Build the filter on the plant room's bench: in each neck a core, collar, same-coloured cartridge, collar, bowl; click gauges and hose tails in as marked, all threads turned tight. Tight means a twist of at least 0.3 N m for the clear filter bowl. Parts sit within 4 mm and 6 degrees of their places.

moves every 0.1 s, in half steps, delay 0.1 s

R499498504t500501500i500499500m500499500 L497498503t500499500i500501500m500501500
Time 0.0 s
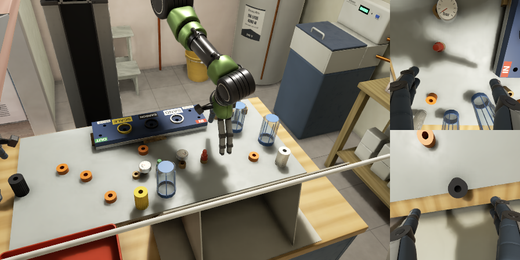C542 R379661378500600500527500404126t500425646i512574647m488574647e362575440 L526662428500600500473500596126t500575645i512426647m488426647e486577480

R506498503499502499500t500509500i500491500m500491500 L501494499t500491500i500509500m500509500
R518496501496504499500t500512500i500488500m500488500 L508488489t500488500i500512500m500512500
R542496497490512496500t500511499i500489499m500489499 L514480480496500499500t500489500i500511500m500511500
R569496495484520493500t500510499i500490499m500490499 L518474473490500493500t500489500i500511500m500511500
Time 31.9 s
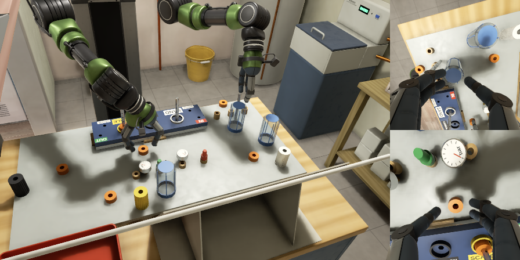C542 R468670422499600500404499474052t500465646i512534647m488534647e396593482 L549641457500600500503500400034t500526645i512475647m488475647e486601533

R455498489 L455498489 B499518499
R455498489 L456498488 B499518500
R456500488 L458498489 B500518500
R458500489 L458498489 B500518500
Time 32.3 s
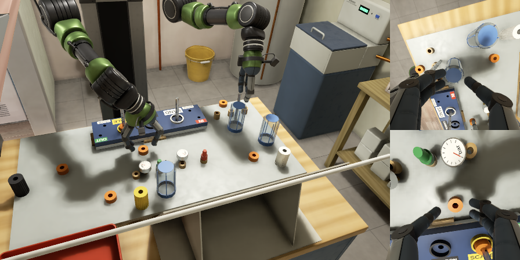C542 R467670422499600500404499474052t500465646i512534647m488534647e400595485 L548641457500600500503500400034t500526645i512475647m488475647e490602537

R458500489 L458498489 B500518499
R458498489 L456498488 B499517500
R456498490 L455498489 B499517500
R458498489 L456498490 B499517500
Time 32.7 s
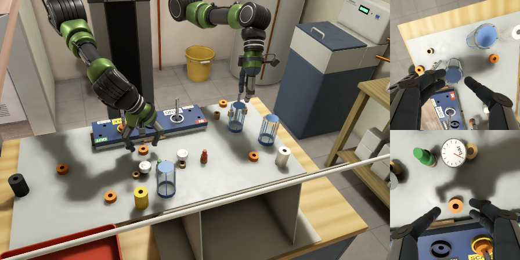C542 R468670422499600500404499474052t500465646i512534647m488534647e404596488 L549641457500600500503500400034t500526645i512475647m488475647e495602541

R458498489 L458498492 B500517499
R460498489 L460498489 B499516500
R460500489 L460500489 B499516500
R460500489 L460498489 B499516500
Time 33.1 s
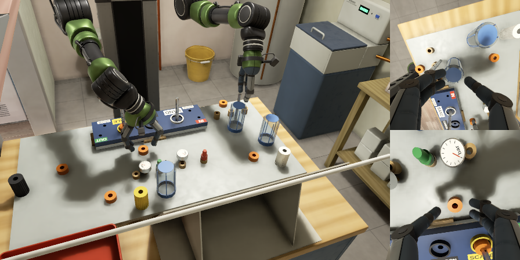C542 R467670422499600500404499474052t500465646i512534647m488534647e408597491 L548641457500600500503500400034t500526645i512475647m488475647e500602545

R460498492 L460498492 B500516499
R463498492 L463498492 B500515500
R466498492 L465498490 B500514500
R466498492 L466498492 B499514500
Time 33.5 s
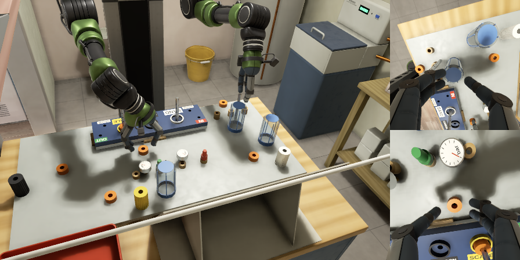C542 R467670422499600500403499474052t500465646i512534647m488534647e412597494 L548641457500600500503500400034t500526645i512475647m488475647e506602548

R466498492 L466498492 B499513499
R467498493 L467498493 B500512500
R470498493 L470498493 B500512500
R472500492 L472500492 B500511500
